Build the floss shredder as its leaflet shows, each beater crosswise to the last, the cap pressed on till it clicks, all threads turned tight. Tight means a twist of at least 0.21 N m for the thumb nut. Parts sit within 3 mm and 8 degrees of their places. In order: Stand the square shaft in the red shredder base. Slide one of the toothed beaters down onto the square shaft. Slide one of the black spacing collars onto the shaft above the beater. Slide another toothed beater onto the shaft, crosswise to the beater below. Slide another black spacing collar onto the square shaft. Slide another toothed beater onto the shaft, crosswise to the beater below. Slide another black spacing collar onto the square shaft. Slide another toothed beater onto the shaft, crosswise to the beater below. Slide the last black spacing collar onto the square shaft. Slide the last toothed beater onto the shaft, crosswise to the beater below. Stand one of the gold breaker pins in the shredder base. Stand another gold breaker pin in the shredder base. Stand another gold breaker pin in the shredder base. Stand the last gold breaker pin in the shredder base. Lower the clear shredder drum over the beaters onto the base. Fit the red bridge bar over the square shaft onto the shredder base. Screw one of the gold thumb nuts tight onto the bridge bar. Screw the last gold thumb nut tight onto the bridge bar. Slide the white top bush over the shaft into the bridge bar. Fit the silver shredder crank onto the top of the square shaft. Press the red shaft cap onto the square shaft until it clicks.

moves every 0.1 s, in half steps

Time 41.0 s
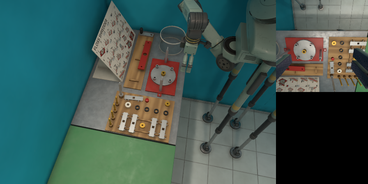C558 R559723435500600500480500402120e567706514

hold
R500494500
R500482500e500482500
R500466500e500466500
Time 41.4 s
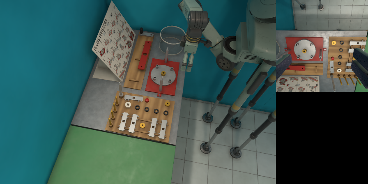C558 R559720435500600500480500402120e567705513

R500462500e500460502
R500472500e500470502
hold
hold
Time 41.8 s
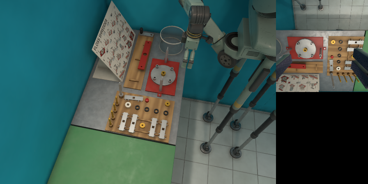C558 R559716435500600500480500402120e567698514

hold
hold
hold
B500503500
B500509500
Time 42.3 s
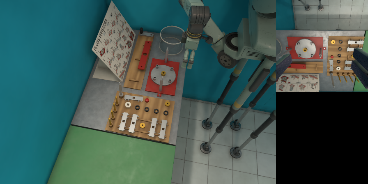C558 R559716435500600500480500402120e567698513

B501518500
B502527499
B502534499
B502538499
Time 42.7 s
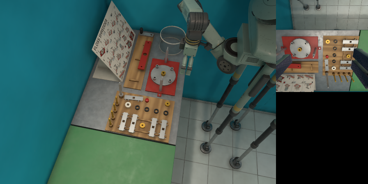C558 R556716424500600500480500402120e565698504

B501538499
B501536499
B501532499
B502525499
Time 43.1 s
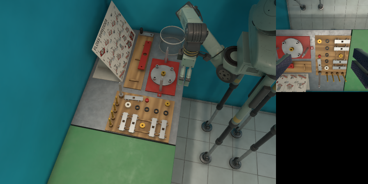C558 R552716410500600500480500402120e562698490

B501516500
B500507500
hold
hold
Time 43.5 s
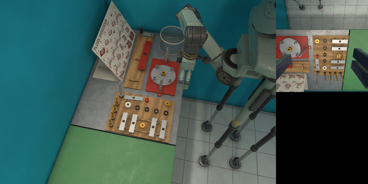C558 R552716407500600500479500402120e560698485

hold
hold
hold
R469518511500500500490
R434536520500500500478e488532514
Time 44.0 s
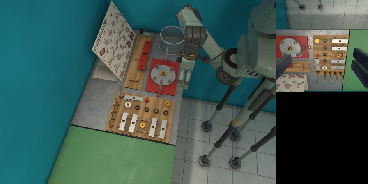C558 R550717408500600500480500402120e560700486

R409548529e484542518
R401552531500500500471e493532519
R399554531e496526517
R398554533500500502474e506510515
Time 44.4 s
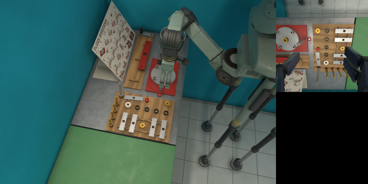C558 R530727414501600500480500402089e558707490

R398554533e501512510
R398554533500500502480
R397554531
R395554531500500502479
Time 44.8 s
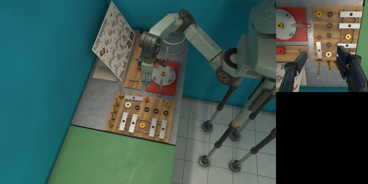C558 R510738421501600500480500402062e555711490

R397554531
R399554531500502502481e480520485
R399554531e481512481
R401550531501500504484e476518477
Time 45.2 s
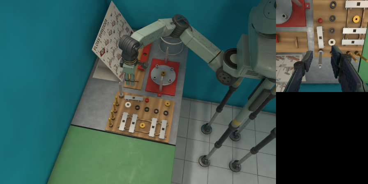C558 R489750427502600500479501402037e550716486

R415544527
R434534520
R463518511
hold
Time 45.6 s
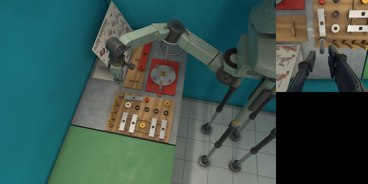C558 R475757432501600500479501402028e546720482

hold
hold
hold
R500524498
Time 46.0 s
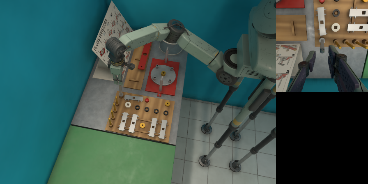C558 R475757432500600500479500402028e546720482

R500550498498502500500
R500562500
R498556502
R500538500
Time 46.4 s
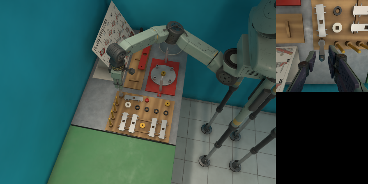C558 R475768432500600500478500402028e546725485

R500522498
hold
hold
R500500500500500500478
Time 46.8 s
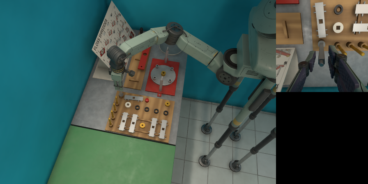C558 R475770431500600500478500402028e546727485

hold
hold
hold
hold
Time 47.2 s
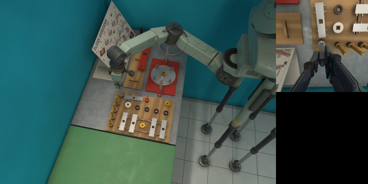C558 R475771431500600500478500402012e546727485

hold
hold
hold
R500484502
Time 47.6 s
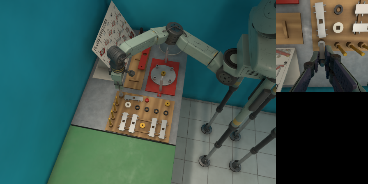C558 R475770431500600500478500402012e546727485

R500464502
R507444503
R517438508
R538450523
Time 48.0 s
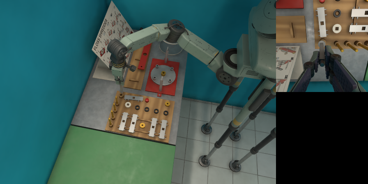C558 R477760433500600500478500402012e547722485

R560466536
R578480549
R589486556e577472572
R595490559e587468570
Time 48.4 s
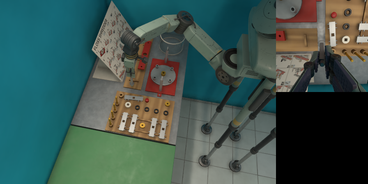C558 R494756443499600500478500402012e559719497

R595488557e586478564
R595488557500498498500
R595490557
R595490557
